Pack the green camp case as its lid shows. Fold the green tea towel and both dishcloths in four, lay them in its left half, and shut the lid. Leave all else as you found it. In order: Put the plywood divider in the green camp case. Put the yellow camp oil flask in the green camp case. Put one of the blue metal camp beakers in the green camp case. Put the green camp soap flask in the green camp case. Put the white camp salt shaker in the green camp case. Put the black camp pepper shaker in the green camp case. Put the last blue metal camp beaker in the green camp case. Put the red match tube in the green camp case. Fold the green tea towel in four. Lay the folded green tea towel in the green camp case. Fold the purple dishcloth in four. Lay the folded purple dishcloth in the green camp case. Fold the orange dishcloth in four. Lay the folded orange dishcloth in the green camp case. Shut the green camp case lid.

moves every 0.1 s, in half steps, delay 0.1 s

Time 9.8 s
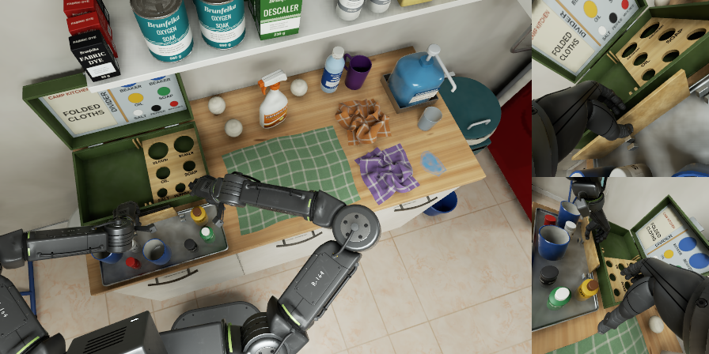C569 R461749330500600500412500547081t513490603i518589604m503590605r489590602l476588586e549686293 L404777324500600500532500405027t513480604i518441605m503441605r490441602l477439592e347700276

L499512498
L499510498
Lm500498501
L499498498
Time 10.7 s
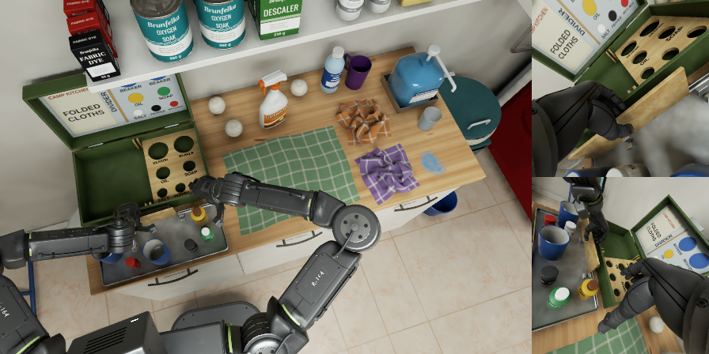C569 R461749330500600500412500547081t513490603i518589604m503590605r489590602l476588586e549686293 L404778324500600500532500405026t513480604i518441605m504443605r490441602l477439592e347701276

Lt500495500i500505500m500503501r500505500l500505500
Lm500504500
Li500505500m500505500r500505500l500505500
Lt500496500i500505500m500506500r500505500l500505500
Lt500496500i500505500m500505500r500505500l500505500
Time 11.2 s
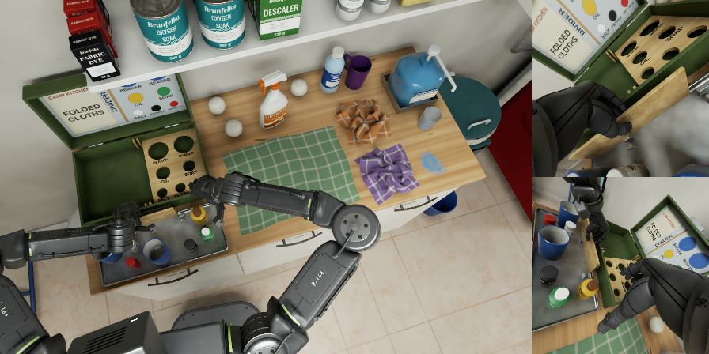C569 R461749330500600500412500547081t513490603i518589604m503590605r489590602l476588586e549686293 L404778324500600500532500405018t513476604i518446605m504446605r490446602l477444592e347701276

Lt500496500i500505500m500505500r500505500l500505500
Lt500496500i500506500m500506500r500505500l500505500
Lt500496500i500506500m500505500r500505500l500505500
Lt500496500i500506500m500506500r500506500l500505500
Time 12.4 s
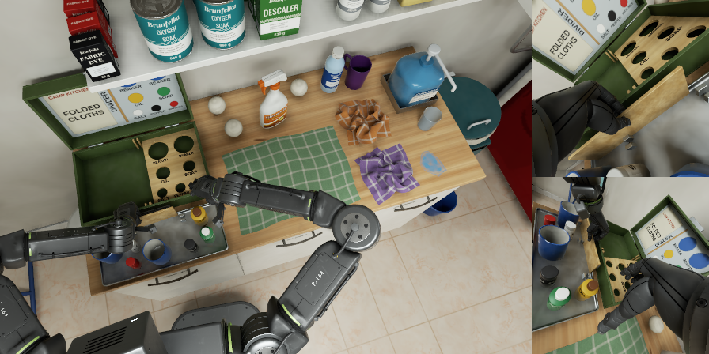C569 R461749330500600500412500547081t513490603i518589604m503590605r489590602l476588586e549686293 L404778324500600500532500405000t513470604i517457605m504457605r488457603l476457592e347701276

hold
hold
L499492498
L499484498
L500474500
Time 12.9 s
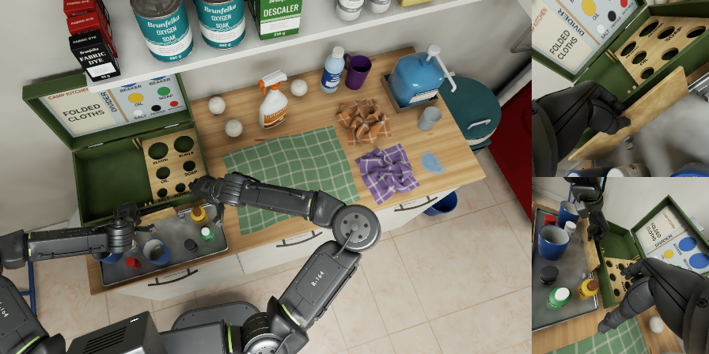C569 R461749330500600500412500547081t513490603i518589604m503590605r489590602l476588586e549686293 L404777324500600500532499405000t513470604i518458605m503457605r489458603l476458592e347701276

L500470500503500501500
L499466498
L499464498
L499456498e504460492
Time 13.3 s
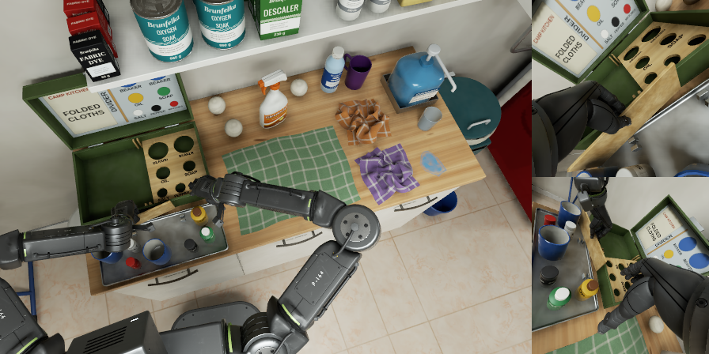C569 R461749330500600500412500547081t513490603i518589604m503590605r489590602l476588586e549686293 L404772324500600501531501405000t515469604i518456605m503458605r489460602l477460591e346699275

L499446498t501467481i498519490r501504498e510442491
L500434500e506442485
L499430498e503452482
L499432498e498458480
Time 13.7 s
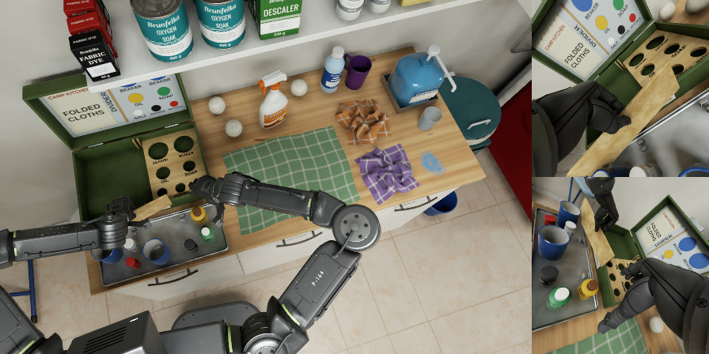C569 R461749330500600500412500547081t513490603i518589604m503590605r489590602l476588586e549686293 L404763324500600501532501405000t515468604i518455606m503458605r489460602l477460591e347691273

L499438498e503458482
L499450498e508460485
L500462500t500468482i498520490e509464489
L499478498
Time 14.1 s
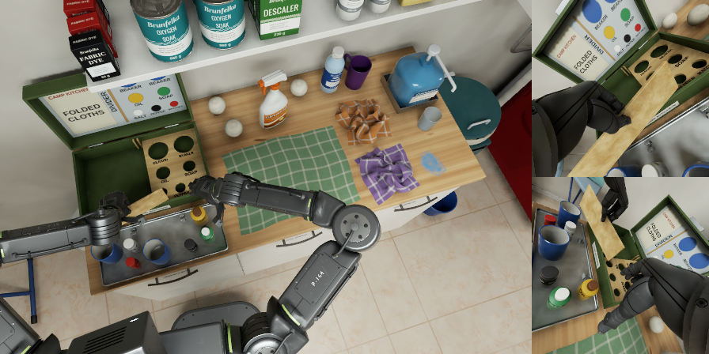C569 R461749330500600500412500547081t513490603i518589604m503590605r489590602l476588586e549686293 L403753324500600501532501405000t515468604i517455606m503458605r489461602l477460591e347683269

hold
hold
hold
L499500504500506500500
L499500511500516500500t499468482m501506497
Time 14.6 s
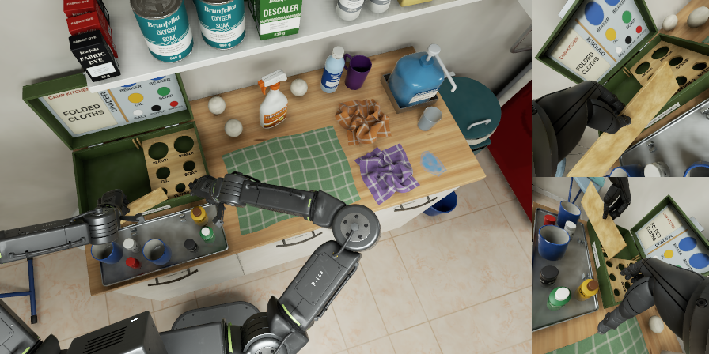C569 R461749330500600500412500547081t513490603i518589604m503590605r489590602l476588586e549686293 L403751324500600501532501405000t515468604i518455606m503458605r489460602l477460591e347680268

L499500517502526499500
L499500521502534499500
L497500524501538497500
L497500524501538497500
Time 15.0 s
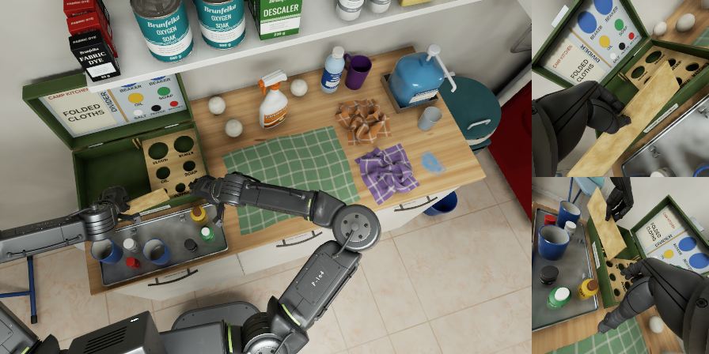C569 R461749330500600500412500547081t513490603i518589604m503590605r489590602l476588586e549686293 L403751327500600501519501402000t515468604i518455606m504457605r489460602l477460591e345682267

L498500526503538497500e486510490
L498500526504538499500t498468482
L498500526504540499500
L498500526502540499500
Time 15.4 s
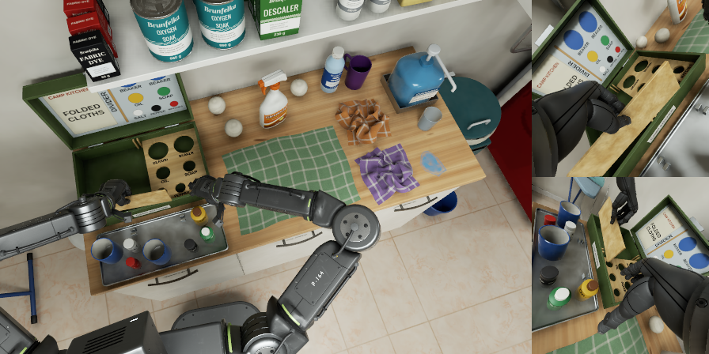C569 R461749330500600500412500547081t513490603i518589604m503590605r489590602l476588586e549686293 L403751332502600502495502400000t515468604i518455606m504457605r489460602l477460591e343684265

L497500524501540497500
L497500524501538497500
L497500524501538497500
L498500526502538499500
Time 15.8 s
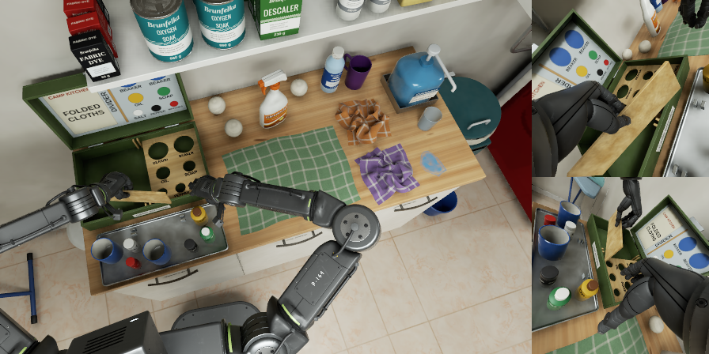C569 R461749330500600500412500547081t513490603i518589604m503590605r489590602l476588586e549686293 L403752337503600502471502404000t515468604i518455606m504457605r489460602l477460591e341686265

L498500526502540499500
L498500526502540499500
L498500526504540499500t497468482r501505497
L498500526503538497500
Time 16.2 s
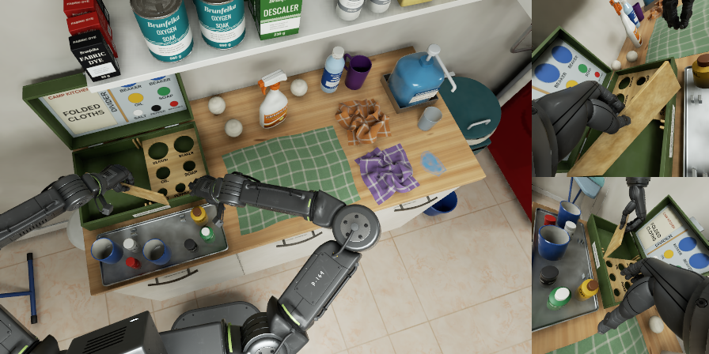C569 R461749330500600500412500547081t513490603i518589604m503590605r489590602l476588586e549686293 L402752342504600501450503414000t514468604i518455606m504457605r489460602l477460591e341689266

L498500526503538497500e507536523
L498500526502538499500
L500500525502540499500
L500500525502540499500
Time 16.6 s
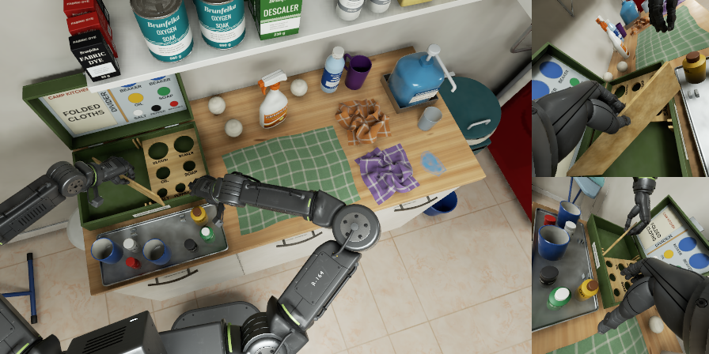C569 R461749330500600500412500547081t513490603i518589604m503590605r489590602l476588586e549686293 L402752347506600501431505428000t514468604i518455606m504457605r489460602l477460591e342696270

L500500525504540499500
L498500526504540499500
L497502524502538499500
L497502524502538499500t497469482i497521489r502506497
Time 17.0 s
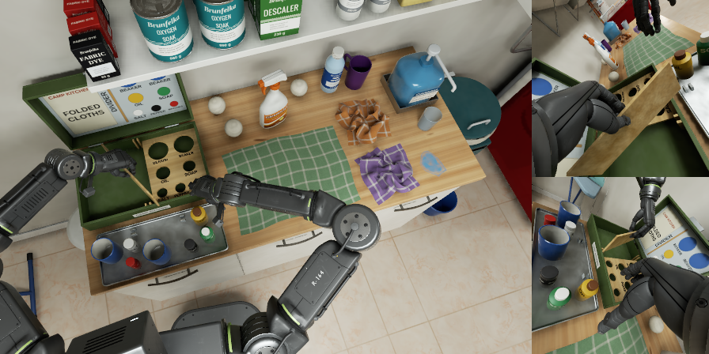C569 R461749330500600500412500547081t513490603i518589604m503590605r489590602l476588586e549686293 L402753352507600501416506447000t514468604i518455606m504457605r489460602l477460591e345703275

L500500525502538499500
L500500525504540499500
L500500525502540499500
L499502523501538497500
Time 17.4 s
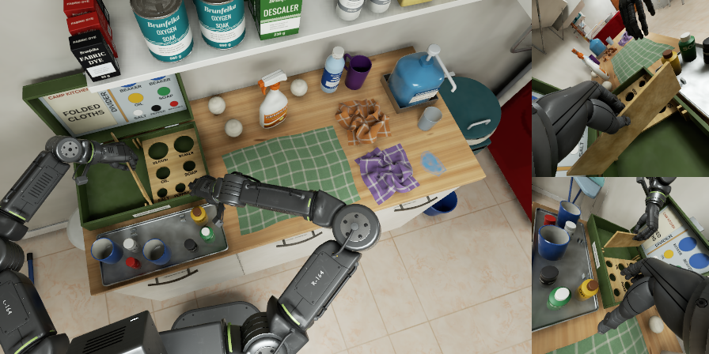C569 R461749330500600500412500547081t513490603i518589604m503590605r489590602l476588586e549686293 L401753357507600500406507468000t514468604i518455606m504457605r489460602l477460591e353708282

L499506521501534497500
L499514517502530499500
L499522511502520499500
L501528504
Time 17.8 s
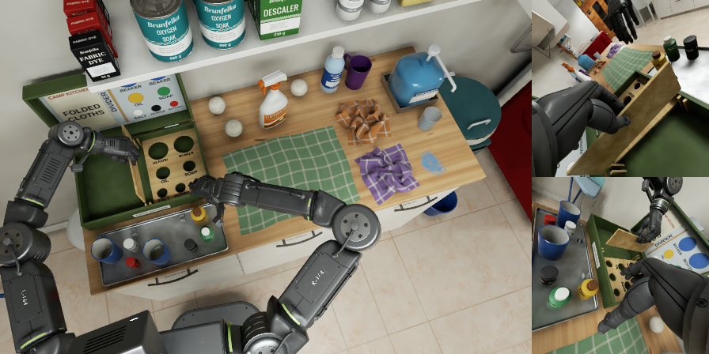C569 R461749330500600500412500547081t513490603i518589604m503590605r489590602l476588586e549686293 L401754362509600499401509489000t514468604i518455606m504457605r489460602l477460591e364711289

L499526498
L499520496501500502500
L498512494
L501504496
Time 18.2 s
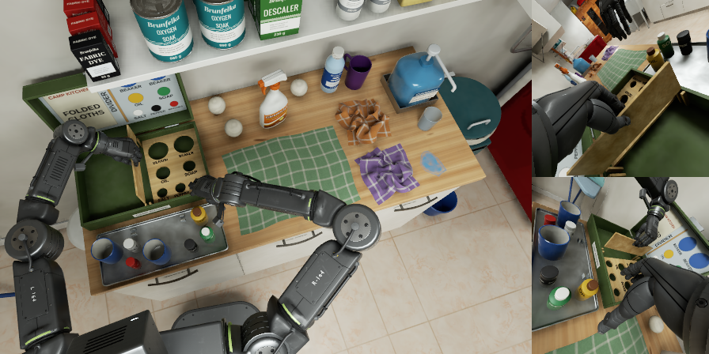C569 R461749330500600500412500547081t513490603i518589604m503590605r489590602l476588586e549686293 L401759363509600499401509494000t514468604i518455606m504457605r489460602l477460591e369714291

hold
hold
Lt496469482
hold
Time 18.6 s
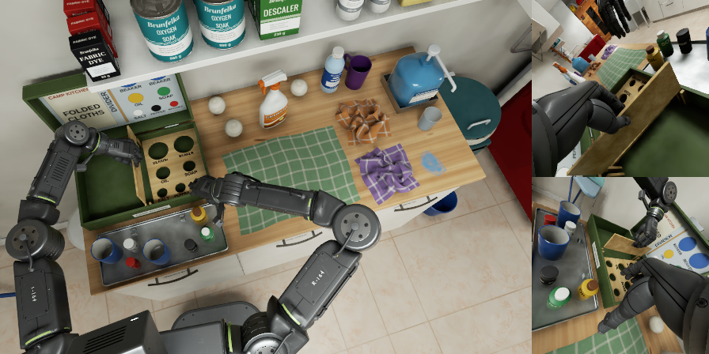C569 R461749330500600500412500547081t513490603i518589604m503590605r489590602l476588586e549686293 L401760363508600499401508494000t514468604i518455606m504457605r489460602l477460591e369714291

hold
hold
L500496494
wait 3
L500500494502498499500
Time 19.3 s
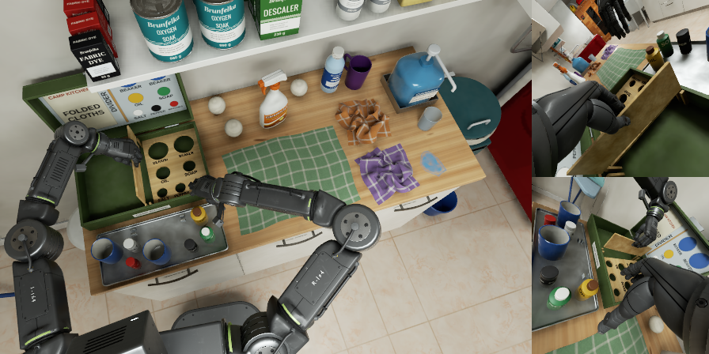C569 R461749330500600500412500547081t513490603i518589604m503590605r489590602l476588586e549686293 L401760362508600499401508493000t513468604i518455606m504457605r489460602l477460591e368714291

L502502493
L501506491502496499500
L501506491502496499500e491498497
L500504494502494499500
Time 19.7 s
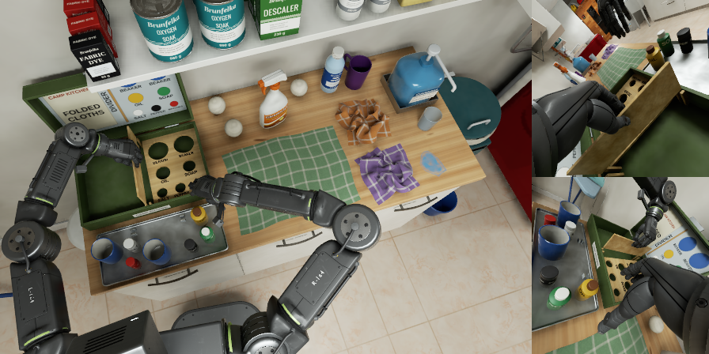C569 R461749330500600500412500547081t513490603i518589604m503590605r489590602l476588586e549686293 L401760362509600500401509492000t513468604i518455606m504457605r489460602l477460591e366715290

L500502494
hold
hold
hold
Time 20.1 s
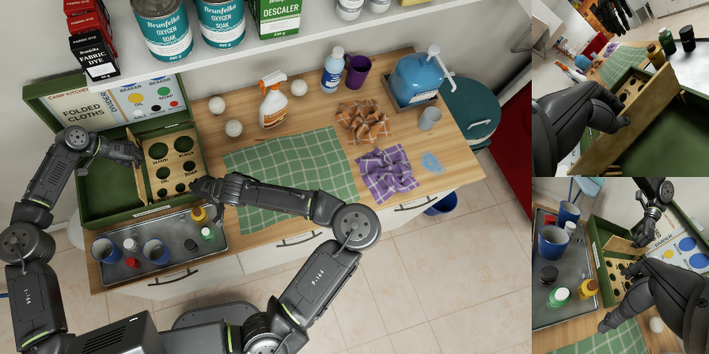C569 R461749330500600500412500547081t513490603i518589604m503590605r489590602l476588586e549685293 L401761362509600501401509490000t513468604i518455606m504457605r489460602l477460591e364714289

hold
L501498497
L501500497
L501502497
L501504497
L501504497
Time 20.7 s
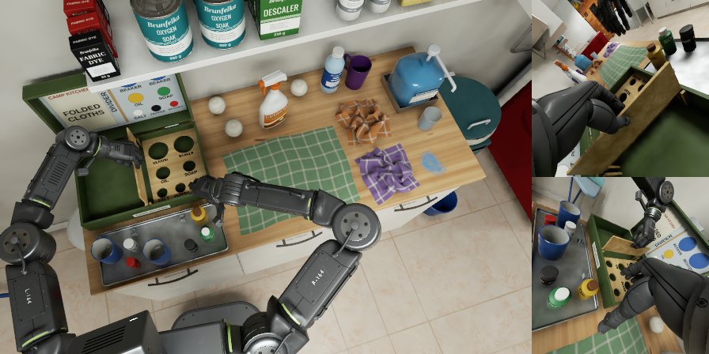C569 R461749330500600500412500547081t513490603i518589604m503590605r489590602l476588586e549685293 L402762362509600501401509490000t513468604i518455606m504457605r489460602l477460591e364714289

L501506496
L501506496
L499506496
L499506496
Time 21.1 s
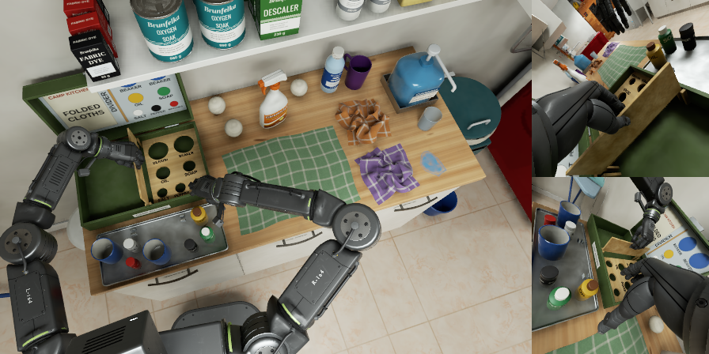C569 R461749330500600500412500547081t513490603i518589604m503590605r489590602l476588586e549685293 L402763362509600501401509490000t513468604i518455606m504457605r489460602l477460591e365715289

L499508496
L501508496
L501510496t495469482i497522488r502507496
L501510496
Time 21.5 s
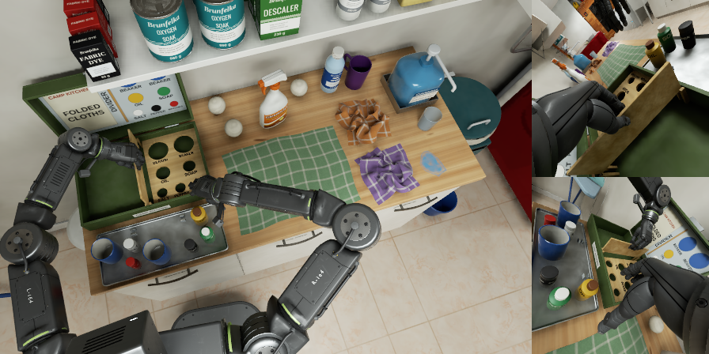C569 R461749330500600500412500547081t513490603i518589604m503590605r489590602l476588586e549685293 L402765362509600501401509490000t513468604i518455606m504457605r489460602l477460591e365716289

L501512496
L499512496m500506497r502506497
L499512496
L499512496r501505497
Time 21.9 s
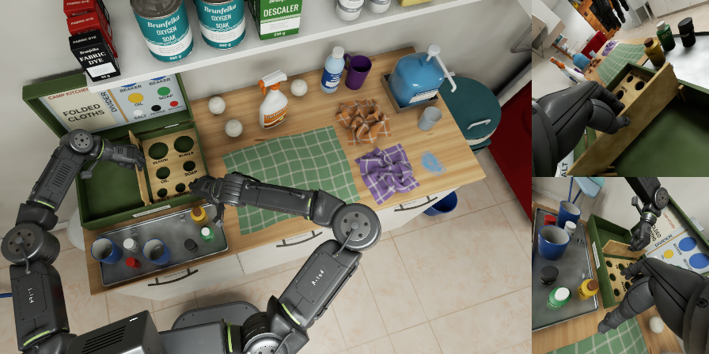C569 R461749330500600500412500547081t513490603i518589604m503590605r489590602l476588586e549685293 L402767362509600501401509490000t513468604i518455606m504457605r490460602l477460591e365717289

L501512496r500503498
L501512496
L501512496
L499510496
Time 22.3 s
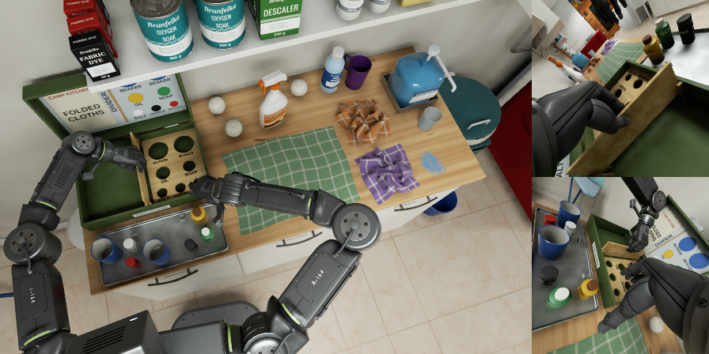C569 R461749330500600500412500547081t513490603i518589604m503590605r489590602l476588586e549685293 L402769362509600501401509490000t513468604i518455606m504457605r490459602l477460591e366718289

L501510497
L501512497
L501512496
L501512496
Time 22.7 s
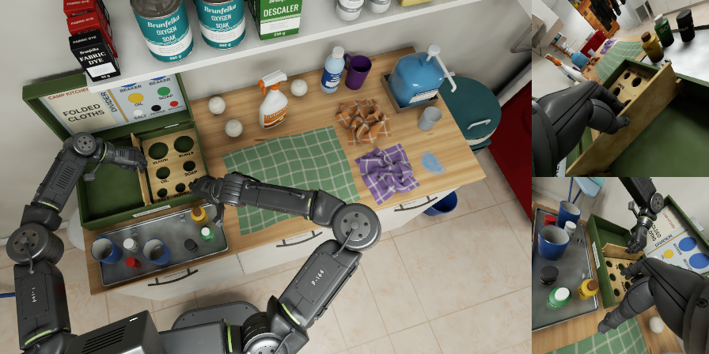C569 R461749330500600500412500547081t513490603i518589604m503590605r489590602l476588586e549685293 L402772362509600501401509490000t513468604i518455606m504457605r490459602l477460591e366720289

L501512496
L501512496
L501512496
L501510496
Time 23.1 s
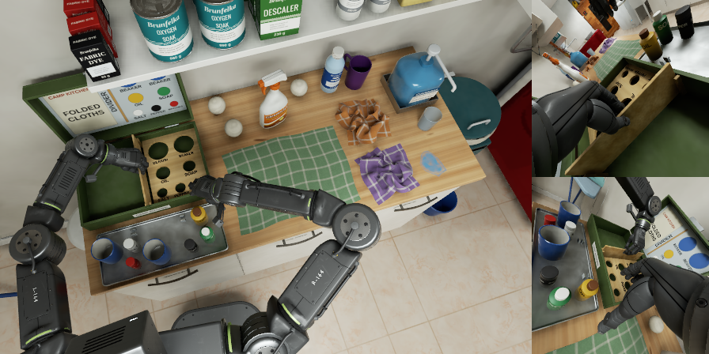C569 R461749330500600500412500547081t513490603i518589604m503590605r489590602l476588586e549685293 L402774362509600501401509490000t513468604i518455606m504457605r490459602l477460591e367721289

L501510496i498522488l501501500
L501510496
L499510496
hold
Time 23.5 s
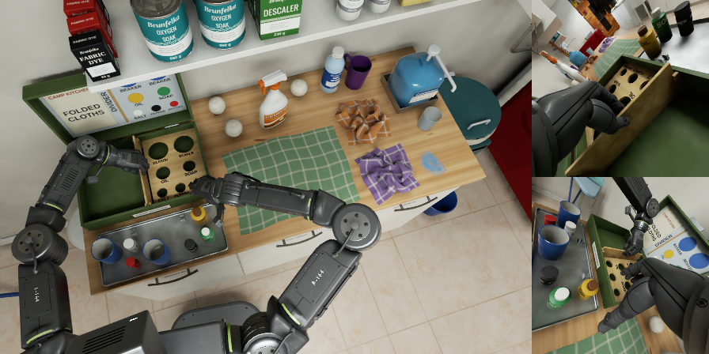C569 R461749330500600500412500547081t513490603i518589604m503590605r489590602l476588586e549685293 L402776362509600501401509490000t512468604i517455606m504457605r490459602l477460591e367722289

L501498496
hold
hold
hold
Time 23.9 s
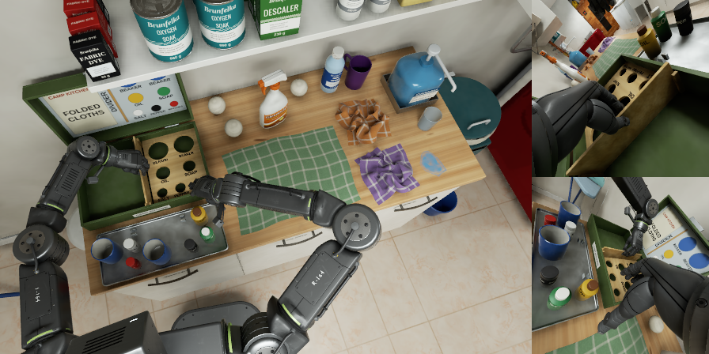C569 R461749330500600500412500547081t513490603i518589604m503590605r489590602l476588586e549685293 L402777362509600501401509490000t512468604i517455606m504457605r490459602l477460592e368723289

hold
hold
Lt499471485l501501499
Lt497477489i500514494m500504498
Lt496492498i501495501m500493501r501508493l502503498
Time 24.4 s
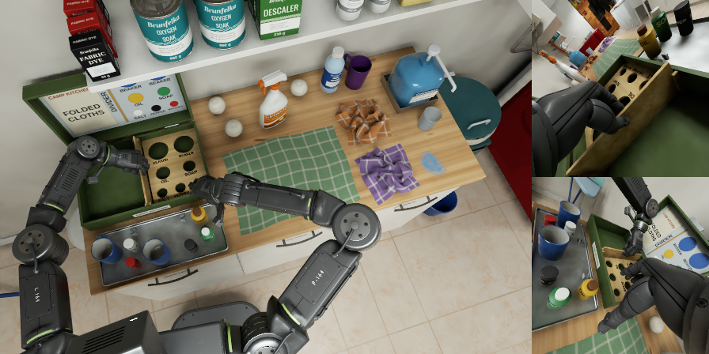C569 R461749330500600500412500547081t513490603i518589604m503590605r489590602l476588586e549685293 L402777362509600501401509490000t513468604i517455606m504457605r490459602l478460591e368723289

Lt496517503i502475503m500474504r502513478l507509489
Lt499533501i498461500m500464502r502510463l509512475
Lt500530500i500466498m502465499r501504462l503506464
Lt503526496i499480496r500501470l499498471
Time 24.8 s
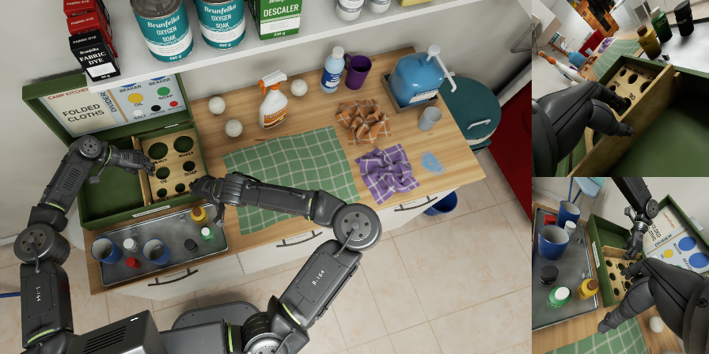C569 R462749330500600500412500547081t513490603i518589604m503590605r489590602l476588586e549685293 L403777362509600500401509490052t510490607i521425608m504428609r492468577l486472572e368723289

Lt502515497i499490497m501487497r500498490l498494486
Lr500500498l499497496
Li500498499m500497499r500500498
Rr500499500 Lr500500498
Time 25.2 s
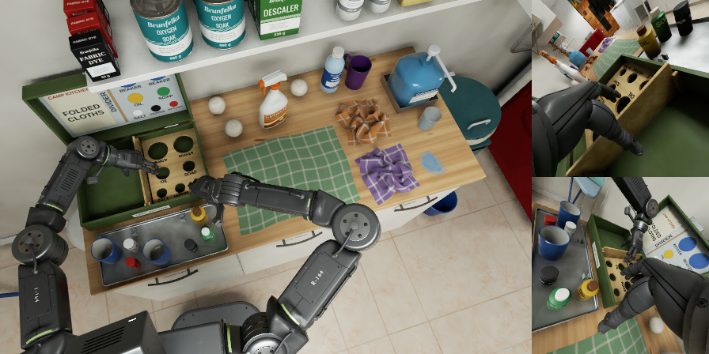C569 R461749330500600500412500547081t513490603i518589604m503590605r489590602l476588586e549685293 L401777362509600501401509490081t513510604i520411604m505411605r492467558l483467551e367723289

Ri501500500r500485501l500495502
Ri502500500m501500500r500459492l503472506 Lr500500499
Rm502500500r502448467l506450491 L499498496
Rr502463457l506452467
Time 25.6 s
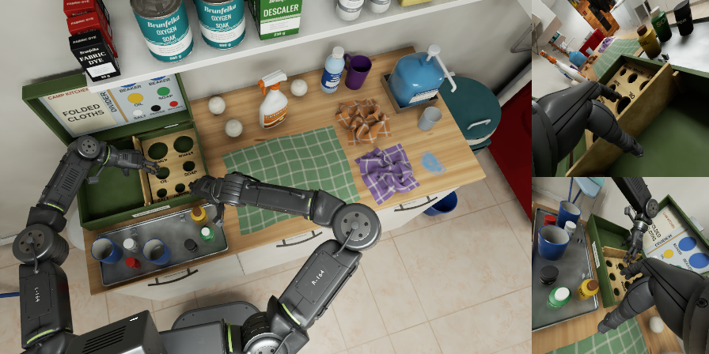C569 R461749330500600500412500547081t513490603i519589604m504590605r489560599l478570591e549685293 L402777362509600501401509490081t513511603i520414605m505410605r492467556l482467550e368723289

Rr502485464l502473462
Rr501498483l501496474
Rl501501492
Rt500502501i500495501m500498500r500500498l501501496 L499496496
